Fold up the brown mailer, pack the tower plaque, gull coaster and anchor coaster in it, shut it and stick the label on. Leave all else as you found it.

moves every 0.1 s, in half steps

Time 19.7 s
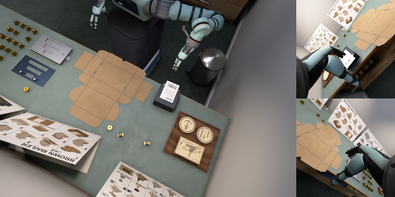C569 R457692427500600500446500416080t513490603i518589604m503590605e405639484 L561709382500600500554500584081t513510603i518411604m503411605e617700449

R500498504 L500496502
R500490504 L500488504e502484504
R502472506498500500500e509472512 L500472506498500500500e507460512
R502454508e515452519 L502456508e509438514
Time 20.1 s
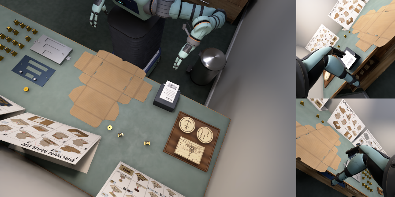C569 R458688428500600499446499416080t513490603i518589604m503590605e406636486 L561705382500600499554501584081t513510603i518411604m503411605e617696451

R502446508e515446519 L502448508e509430510
R500448506e513450515 L500446506e506434502
R496458500e509456512 L498456500e506444500
R494468496e508460508 L496466496e506450498
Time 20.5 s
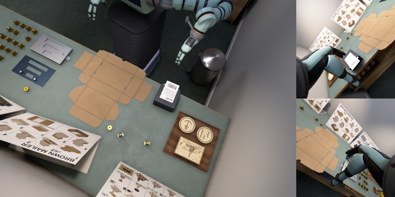C569 R458678428500600500446500416080t513490603i518589604m503590605e409624490 L561694383500600499554501584081t513510603i518411604m503411605e619681452

R496480496e506464502 L496476498e506456500
R498492498500500500500e504482496 L498490500
R498500502e500498496 L498498502500500500500
hold
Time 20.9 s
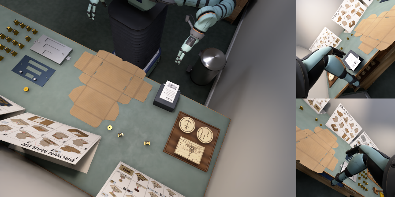C569 R457677427500600500446500416080t513490603i518589604m503590605e410620490 L561693382500600500554500584081t513510603i518411604m503411605e620675452

R498494502
hold
B501501501
B503509504
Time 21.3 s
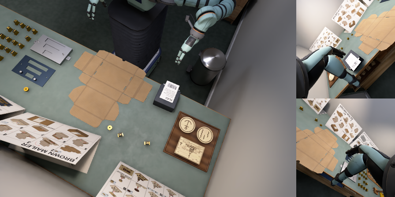C569 R458676427500600500446500416080t513490603i518589604m503590605e410620490 L561692382500600500554500584081t513510603i518411604m503411605e620676452

B508523509
B513536514
B517545518
B518549520
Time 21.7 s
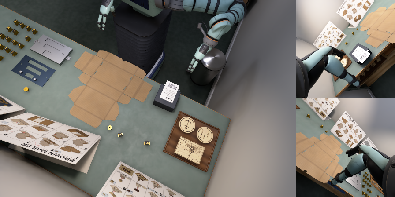C569 R473677410500600500450500413080t513490603i518589604m503590605e421620474 L579693370500600500550500587081t513510603i518411604m503411605e632676444

B517548519
B514540516
B510528511
B505513505
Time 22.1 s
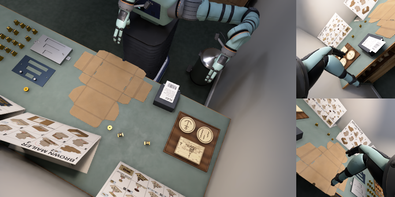C569 R489677395499600500454500411080t513490603i518589604m503590605e434620456 L596693360500600500546500589081t513510603i518411604m503411605e647675436

R489496511500500498500
hold
hold
hold
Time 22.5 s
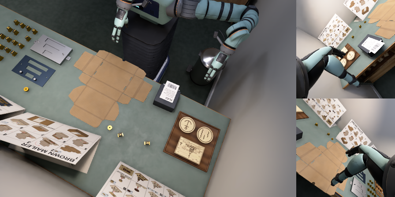C569 R487677397500600500454500411080t513490603i518589604m503590605e434620455 L594692361500600499546500589081t513510603i518411604m503411605e647675436

hold
hold
hold
hold
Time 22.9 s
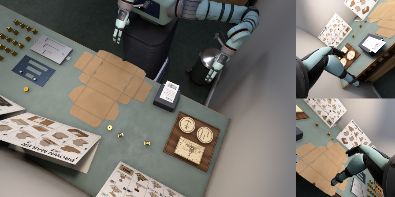C569 R488677396500600500454500411080t513490603i518589604m503590605e434620455 L595693361500600500546500589081t513510603i518411604m503411605e647675436

hold
hold
R502498502500500498500
R502502504504504492500
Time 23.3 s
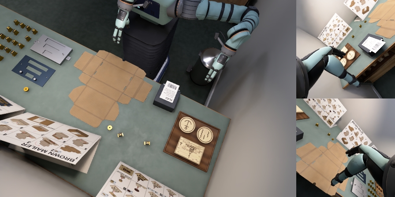C569 R488677396502600501453501412080t513490603i518589604m503590605e434620455 L595693361500600500546500589081t513510603i518411604m503411605e647675436

R502506508507508484500
R507510510511514475500e488512495
R511514509516520465500e484516493
R517514511522524457500e475524489
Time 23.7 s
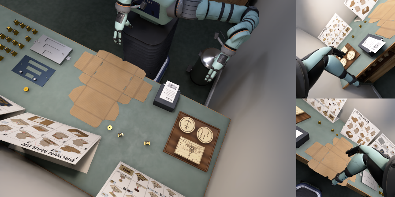C569 R491680398524596510445522419080t513490603i518589604m503590605e431623453 L595693361500600500546500589081t513510603i518411604m503411605e647675436

R521512511525530449500e467532490
R523506511531538440500e463538490
R522496507537544432500e458544492
R522484503544552426500e454550494
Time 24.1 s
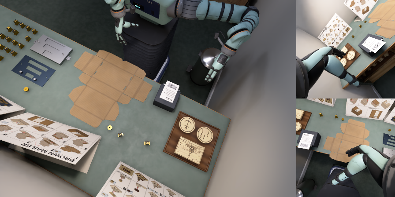C569 R498680399570570517446567449080t513490603i518589604m503590605e423631452 L595693361500600500546500589081t513510603i518411604m503411605e647675436

R518472493552560421500e452556497
R509458480558566415500e450558503
R494446466565570410500e450564505
R471438449575574408500e450572507
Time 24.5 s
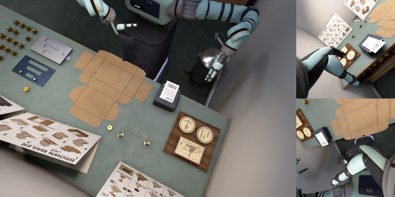C569 R500668392599509488492599510080t513490603i518589604m503590605e412643452 L595693361500600500546500589081t513510603i518411604m503411605e647675436

R442434433583576404500e449574517
R410438419589576399500e449576525
R381450408593574395500e453578528
R366472393590572391500e465578520
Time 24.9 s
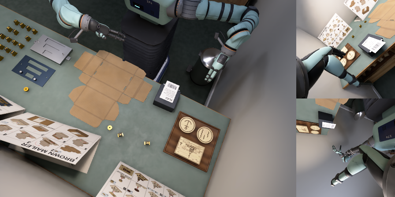C569 R477655370563472428574548547080t513490603i518589604m503590605e402658457 L595693361500600500546500589081t513510603i518411604m503411605e647676436

R379502374577572398500
R415534364562572421500
R449564372551570445500
R458586394548568461500
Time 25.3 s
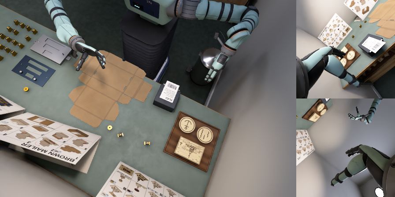C569 R458666340504494400599485505080t513490603i518589604m503590605e403673451 L595693360500600500546500589081t513510603i518411604m503411605e647676436

R442600419551568473500
R413596442551568479500e523550471
R386582464553568477500e519552479
R373576487558562469500e517544485
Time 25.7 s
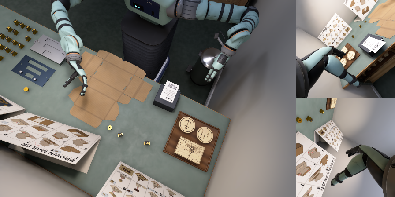C569 R436688328460537416583476449080t513490603i518589604m503590605e407684445 L595693361500600500546500589081t513510603i518411604m503411605e647676436

R380572510562554461500e515536489
R405576531564540457500e515534489
R434576547562524455500e514530491
R461570556558508453500e512526493
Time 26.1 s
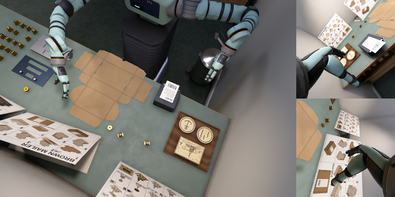C569 R417707337464582456560484421080t513490603i518589604m503590605e410691444 L595693361500600500546500589081t513510603i518411604m503411605e647676436

R483560561552496455500e512524493
R497548560544488458500e512522493
R505536556536484460500e512518495
R509526552526482465500e510516495
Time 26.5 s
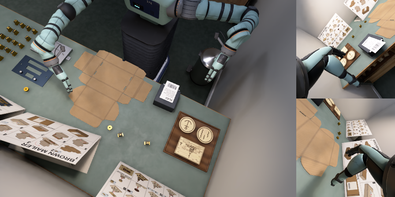C569 R418718350496598482563489423080t513490603i518589604m503590605e411697443 L595693361500600500546500589081t513510603i518411604m503411605e647676436

R510518546518482469500e508514496
R510510538513482475500e508508494
R506506530509486482500e508506494
R503502520505490486500e506502494
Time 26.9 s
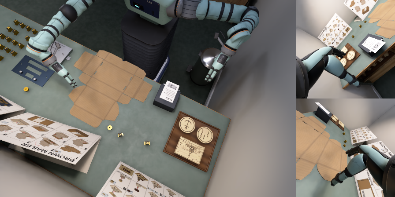C569 R420721357515599491569484430080t513490603i518589604m503590605e412700444 L595693361500600500546500589081t513510603i518411604m503411605e647675436

R503500512504494492500e504500494
R502498508
hold
hold
hold
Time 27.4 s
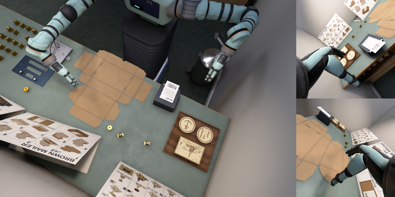C569 R421721358517598493570483431080t513490603i518589604m503590605e412700444 L595693361500600500546500589081t513510603i518411604m503411605e647676436

hold
R498496504
R498494504
hold
R500496504
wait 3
Ri499500500m500490501
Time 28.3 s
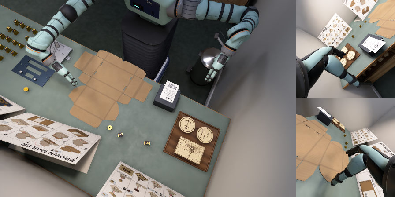C569 R420721359517598493570483431080t513490603i518589604m503590605e412700444 L595693361500600500546500589081t513510603i518411604m503411605e647676436

Ri497500500m500463490
Ri496500500m501450470
Ri496500500m502461461
Rm502481469
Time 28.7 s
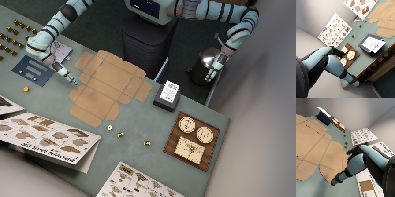C569 R420721359517598493570483431063t513490603i514589604m504542580e412700444 L595693361500600500546500589081t513510603i518411604m503411605e647676436

Rm501495485
Rm500498494
Rm500499496
Rm500500497
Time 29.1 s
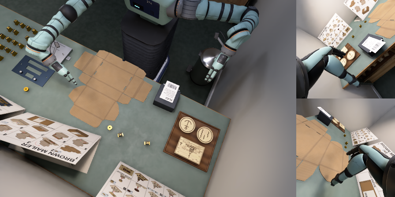C569 R420721359517598493570483431060t513489603i513588604m505537564e412700444 L595693361500600500546500589081t513510603i518411604m503411605e647676436

L502498500500500502500
L506502496500498504500
L510506491498496508500e500524494
L515508485499494512500e499540490
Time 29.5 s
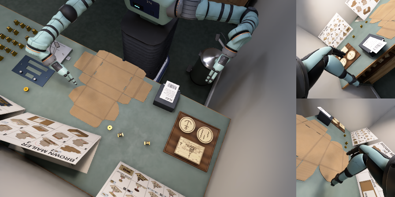C569 R420721359517598493570483431060t513489603i513588604m505537563e412700444 L596694359497600500545502589081t513510603i518411604m503411605e648678436

L517516479501492516500e499546490
L515524475501494518500e495554482
Re502498498 L511532471501494522500e491564478
L502542464503494524500e484574471
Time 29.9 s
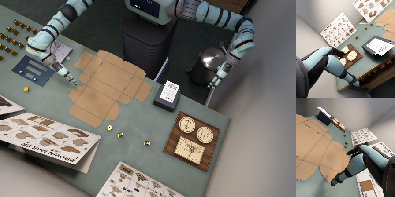C569 R421721359517598493570483431060t513489603i513588604m505537563e412700444 L599700353482598500540507591081t513510603i518411604m503411605e647691433

L490552456503498526500e476580461
L471560451505502528500e468582454
L449564449507504528500e457580442
L423564444507510528500e442582429
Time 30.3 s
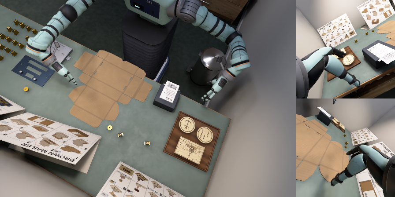C569 R421721359517598493570483431060t513489603i513588604m505537563e412700444 L592714342462592506539510592081t513510603i518411604m503411605e639708422

L395562443507516526500e428576418
L365556445507522522500e413566410
L339544452505526518500e399552405
L318530463503532514500e389538404
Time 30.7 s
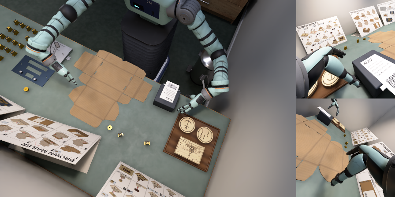C569 R420721358517598493570483431060t513489603i513588604m505537563e412700444 L563727329449584520552511585081t513510603i518411604m503410605e621723403

L303516478498536506500e379520404
L295504493494538500500e373502410
L294490509490540497500e369482417
L303478522484542491500e370466427
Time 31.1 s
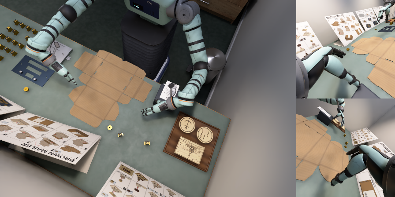C569 R420721358517598493570483431060t513489603i513588604m505537563e412700444 L518729327457584533575513565081t513510603i518411604m503410605e594723383

L316472534477540485500e373454439
L336468541475536483500e381446452
L356466544471534483500e390440464
L378468544469530482500e401436475
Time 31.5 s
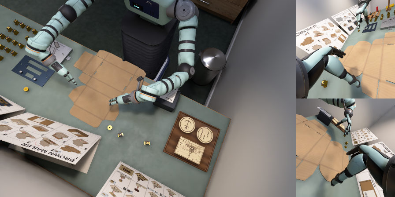C569 R420721359517598493570483431060t513489603i513588604m505537563e412700444 L482724334478594527592511537081t513510603i518411604m503410605e568711371

L402470539469526482500e413438485
L422470534471522483500e425444492
L439474527473518485500e438452497
L455478518477514489500e452460501
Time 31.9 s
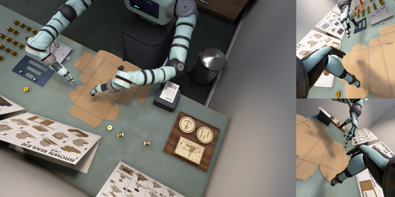C569 R420721359517598493570483431060t513489603i513588604m505537563e412700444 L463719341495600508598503518081t513510603i518411604m503411605e552698369

L471484514484510493500e466470502
L484488509490506497500
L494492506496502498500
hold
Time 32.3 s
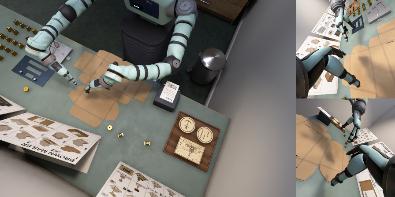C569 R420721359517598493570483431060t513489603i513588604m505537563e412700444 L459717342500600500599500513081t513510603i518411604m503410605e547693369

hold
hold
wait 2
L504494502
hold
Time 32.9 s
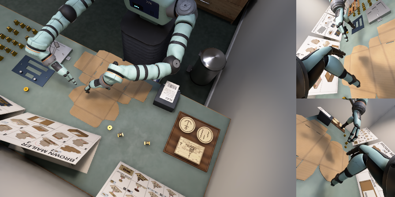C569 R420721359517598493570483431060t513489603i513588604m505537563e412700444 L459716342500600500599500513081t513510603i518411604m503410605e547693369

L504494504
hold
hold
R504518502t500503501i500497501 L502542502t500498501i500502501m500503500
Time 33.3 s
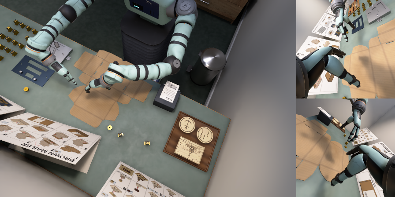C569 R420721359517598493570483431060t513489603i513588604m505537563e412700444 L459717342500600500599500513081t513510603i518411604m503411605e548693369

R504538500500498500500t500508501i500492499 L502584500t500492501i500508501m500508500
R506544498t500510498i500488494 L502598500t500489501i500511501m500512500
R506544498t500511493i500488489 L502594500498500502500t500488500i500512500m500512500
R506544498t500512488i500491488 L500578502t500490501i500504501m500502500
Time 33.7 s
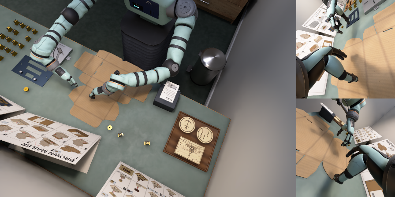C569 R421732358517598493571483431040t513502601i513573598m505537563e414704444 L459739342499600500599501513063t513498604i518424605m503423605e549705372

R506544500t500509489i500497494 L502560504t500499500i500501500m500501500
R506542500t500504493i500498496 L502542504t500495500i500502500m500502500
R504544498t500501499i500498499 L502528502t501482498i500513499m500508499
R506544498t500506501i501492498m500500498 L502512502t500500499i500499500m500502500
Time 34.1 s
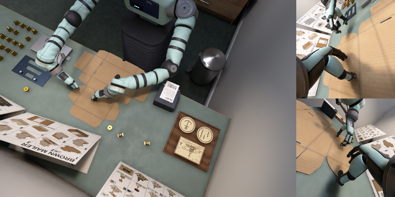C569 R422743357518598493571483431032t513508593i513569592m505537563e417708443 L459748342499600500599501513047t513488604i518430606m504427605e549710374

R506540500t500501500i500499500m500500499 L502502502t500504500i500498500m500501500
R504520502t500500498i500502499m500499500
R502502504m500500501
hold
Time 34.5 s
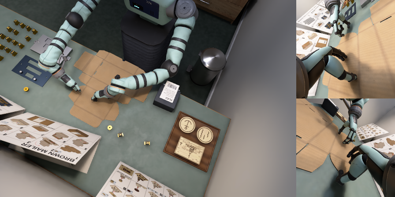C569 R422748356517598493571483431031t513509591i513569591m505536562e418710443 L459749342499600500599501513057t513495605i518425606m503426605e549711374

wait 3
R502496502
R504494502
hold
R502496504
hold
hold
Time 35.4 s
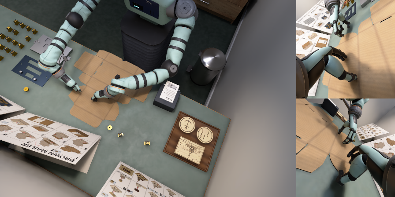C569 R422748356517598493571483431031t513509591i513570591m505537562e418710443 L459749342499600500599501513058t513496605i518425606m503426605e549711374

L502500502
L502506502
L502508502
L502508502
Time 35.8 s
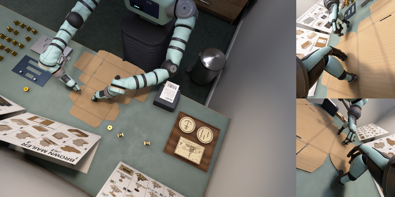C569 R422747356517598493571483431031t513509591i513570591m505537562e418710443 L459750342499600500599501513058t513496605i518425606m503426605e549711374

L502514502
L502518502
L502522502m500499500
hold
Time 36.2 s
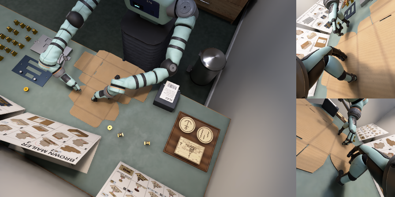C569 R422747357517598493571483431031t513509591i513570591m505537562e419710442 L459750342499600499599501513058t512497604i517425606m503426605e548711375

L504524500
hold
Lm500498501
Li501500499
Lt502498500
R504508496 L504526500
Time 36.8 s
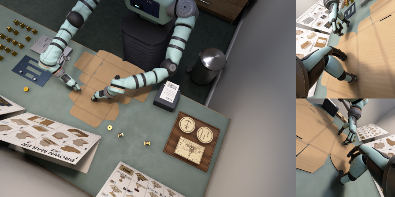C569 R422747357517598493571483431031t513509591i513570591m505537562e419710442 L459750342499600499599501513058t512497604i518426605m503426605e547711375

R508526492 Lm500497501
R507528490 Lt502497501i500500501
R506518492
R506508492 Lm500496502
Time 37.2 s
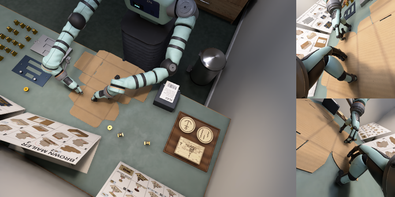C569 R424753355517598493571483431031t513509591i513570591m505537562e422709440 L459750342499600499599501513059t512497604i518426605m503426605e547711375

R505502490500500500500 Lt503497501
R505502490t499500500
R505502490 Lt503497501i499500500
R506500492494504504500
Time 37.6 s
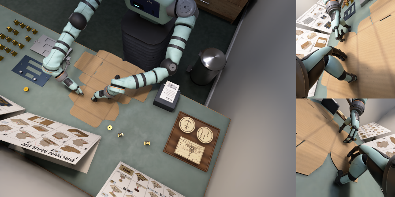C569 R424752353517598493571483431033t515507591i513570591m505537562e424707437 L459750342499600499599501513058t512497604i518426606m503426605e547711375

R504496494485512511500t497502500 Lm501495502
R504494496483516511500 Lt504496501
R504494496484516509500t496504499
R504494494486514507500 Lm501494501
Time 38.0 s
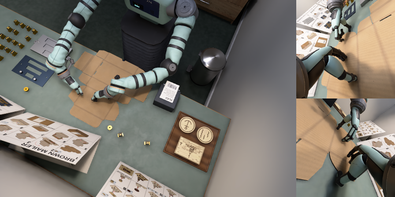C569 R424752353507598481564481426034t514506592i513570591m505537562e419717447 L459750342499600499599501513058t512497605i517426606m503427605e547711375

R504494494488514507500 Lt502498501m500496501
R504496496490514507500t497505498 Lt501493500i500504500m500501500
R504498496490514507500 Lt501487500i500508500m500503500
R504496494490514507500t498505498 Lt501479498i500513499m501506499
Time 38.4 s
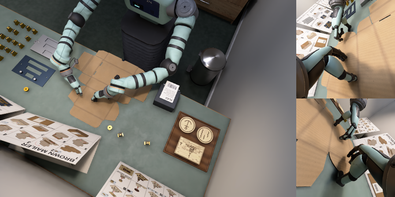C569 R424751352500596473557478421033t512508592i513570591m505537562e417721452 L459750342500600499599501513058t512497605i517427605m503427605e547711375

R504496494492516508500
Lt502482499i501509500m501503500
R504498498502494498500 Lt502487499i501504500m500499500
R502498500506486492500t502503498 Lt502491500i501501501m500497501
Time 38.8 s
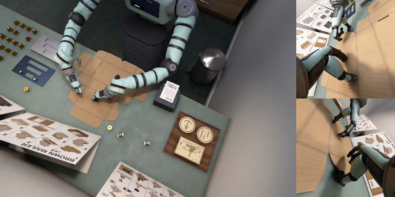C569 R423751352495596471554478419031t510510591i513570591m505537562e416722454 L459750342500600499599501513051t511495604i517431605m504431605e547711375

R502498502508484492500 Lt502493500i500499500m500496500
R502498502510484491500t502502499 Lt501495500i500498500
R500498502510486491500t502501499 Lt501496500i500497500
R500500504510486491500t502500500 Lt501497501i500496501m500498501
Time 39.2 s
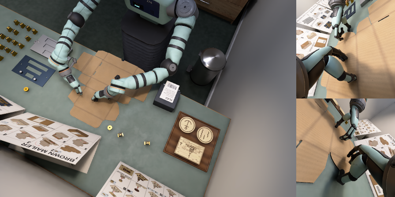C569 R424751353505597477562479424029t512512590i513570591m505537562e417719450 L459750342499600500599501513053t511496604i517431605m504428604e548711375

R498502504510486491500t501498500 Lm500498501
R498506502514484491500t500497501 Lt501498501
R498510498519482487500 Li500495500m500498500
R502508496515486489500 Lt501499500
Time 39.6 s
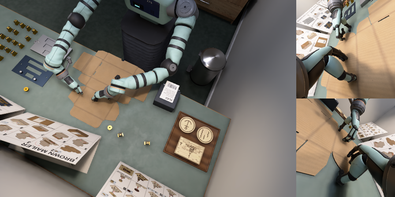C569 R424753354515598489569481430031t513510591i513570591m505537562e420712442 L459750342499600499599501513054t511496604i517432606m504428605e548711375

R508502494508494496500
R508502492t500499500
R504502492
R500498494496504504500
